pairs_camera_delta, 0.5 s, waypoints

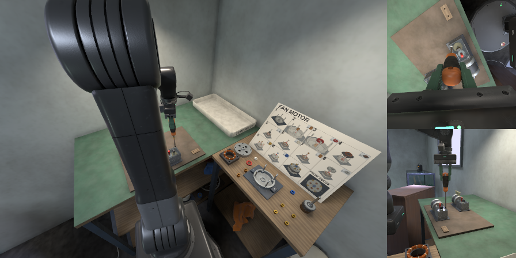R -102 -25 685, 0 75 66, 12 66 -74, 31. Camera 1528, 0 -75 -66

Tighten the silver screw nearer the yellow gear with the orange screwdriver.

position x=+0 y=-3 z=-5 rotation rx=-0.4 ry=-4.8 rz=-4.2 grip=-31
